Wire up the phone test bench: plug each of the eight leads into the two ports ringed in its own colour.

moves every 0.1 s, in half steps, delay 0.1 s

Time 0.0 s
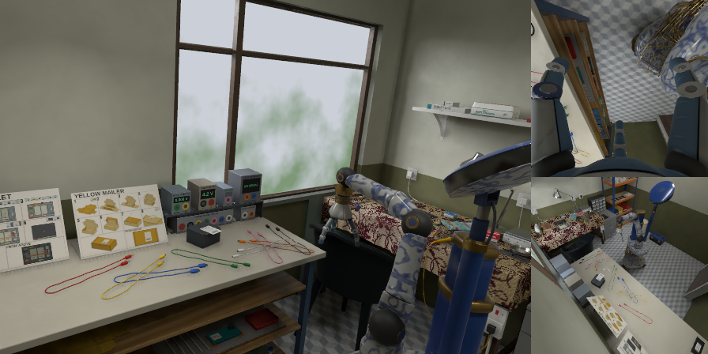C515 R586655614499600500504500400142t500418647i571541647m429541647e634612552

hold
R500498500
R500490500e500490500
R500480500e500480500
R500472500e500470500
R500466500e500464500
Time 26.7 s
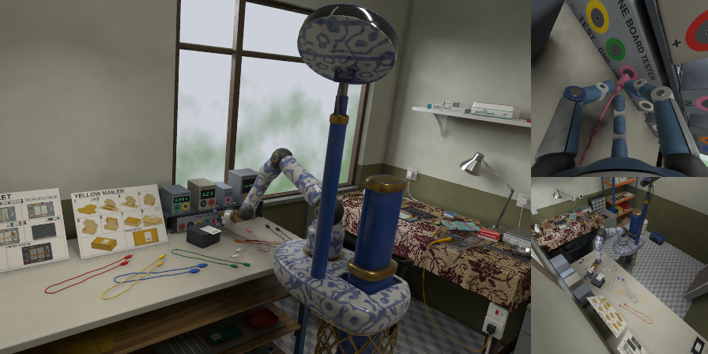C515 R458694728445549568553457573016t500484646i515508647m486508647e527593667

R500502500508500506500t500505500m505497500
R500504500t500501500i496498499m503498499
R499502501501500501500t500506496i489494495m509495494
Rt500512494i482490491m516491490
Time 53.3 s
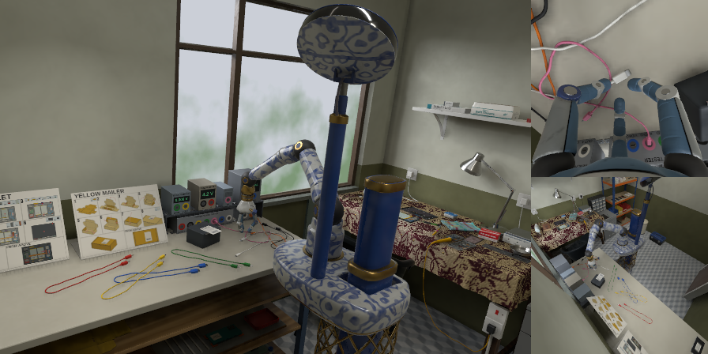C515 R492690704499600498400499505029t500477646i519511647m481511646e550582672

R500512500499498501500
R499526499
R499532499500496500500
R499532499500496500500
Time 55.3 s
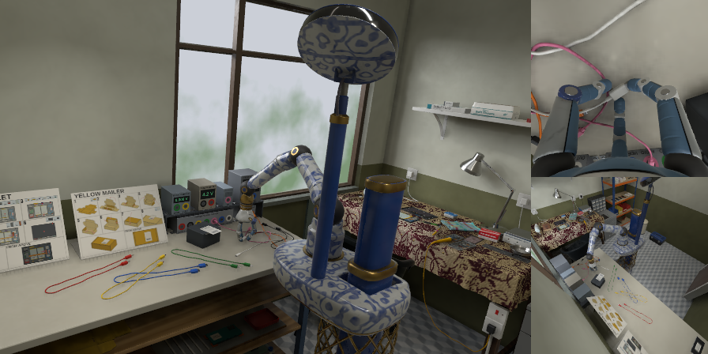C515 R491702703500600498400500501027t500478646i519511647m482511646e547589675

Rt500505499m505497498
R497508500499498504500t500504499
R497506503486498511500
R499504504473500518500
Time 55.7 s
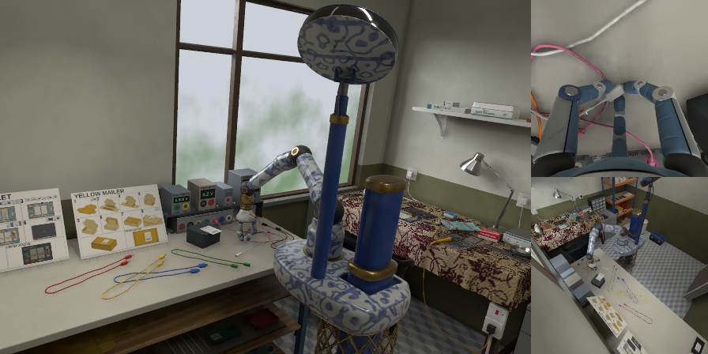C515 R492702703499600497400499501018t500480645i513508645m487508644e548589675

R499504504466500523500t500504499
R499504504466500523500
R499502504465500524500
R499502504465500524500
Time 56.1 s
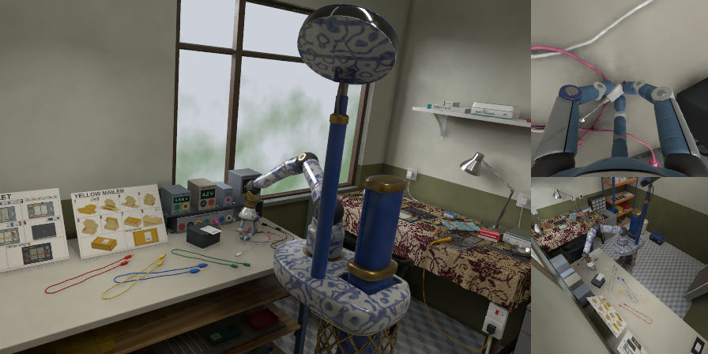C515 R492701704487596476401487502016t500481645i512507644m488508644e557599682

R501502504463502523500t500503500
R501502504465502521500
R501504504465500521500i499499499m502497499
R503504506466500523500t500503499i498499500
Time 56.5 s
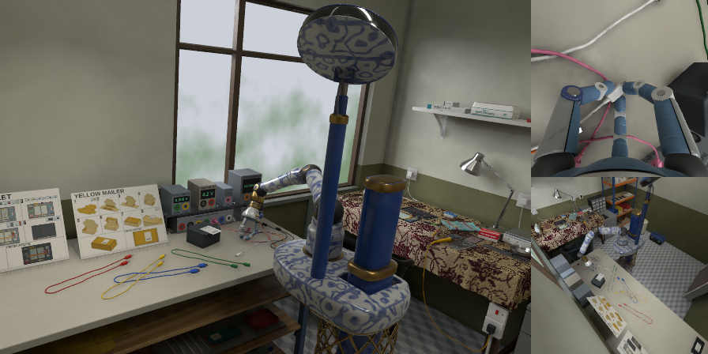C515 R492701704473584453404473508015t500483645i512507644m487509644e563613686

R501504504465500521500m503497499
R501504504466500520500
R500504506466500520500t500503499
R503502506469500520500m503496499
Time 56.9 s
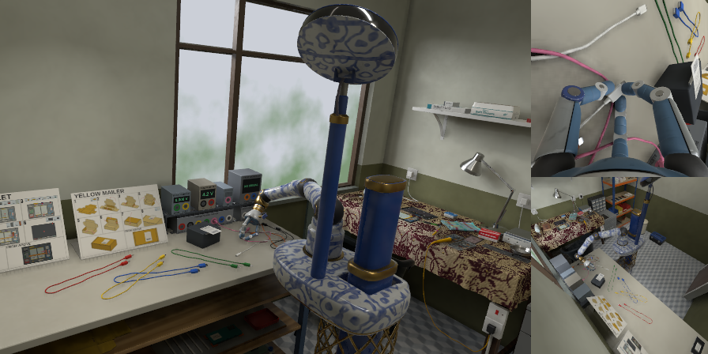C515 R492701705462565434409462516013t500483645i510506644m488509645e560631686

R503502500479500513500t500504499
R501500499492500506500
Rt500503499
Rt500502500i501501501m501497499
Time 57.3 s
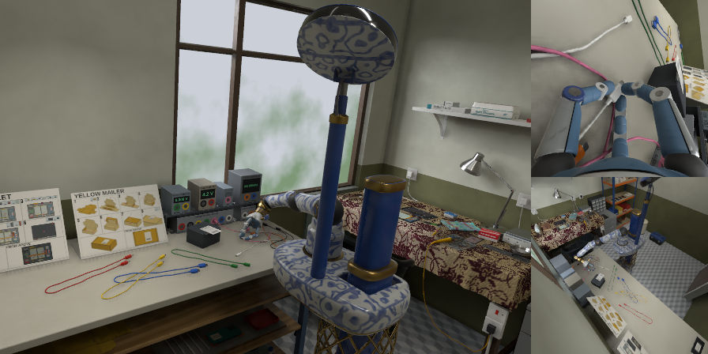C515 R492701705456550425413457522013t500483646i510506644m488509645e551644682

hold
R501500499
hold
Rt500505498i497498499m505495498
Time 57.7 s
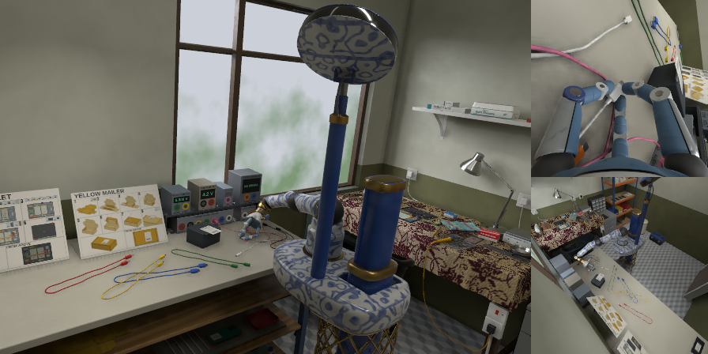C515 R492701705456550425413457522014t500483646i511507645m488509645e551644682

Rt500506497i496497498m506495497
Rt500506497
Rt500506498
R500498500m505494497
